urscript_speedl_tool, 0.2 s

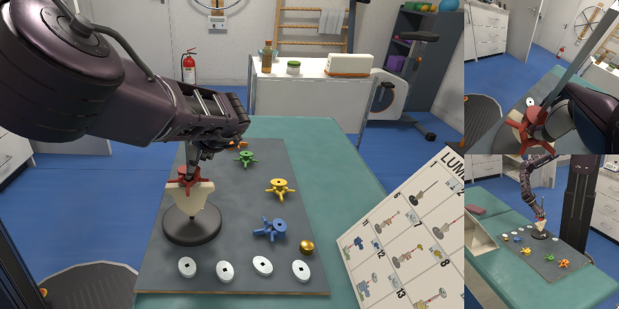R -85 354 510, -31 95 -4, -12 0 99, 20, tips 13 17 105, 13 62 105, 6 37 53, -8 36 47, -18 35 43. Base. Camera 525, 1 53 85, 100 -2 0

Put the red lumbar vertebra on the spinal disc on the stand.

speedl(in_tool([0.000, 0.000, 0.000, 0.00, 0.00, 0.00]), a=5)
rq_move(178)
set_thumb([0.000, -0.029, 0.002])
set_index([-0.002, 0.029, 0.002])
set_middle([0.000, 0.000, 0.000])
set_ring([0.000, 0.000, 0.000])
set_little([0.000, 0.000, 0.000])
set_base([0.000, 0.000, 0.00])
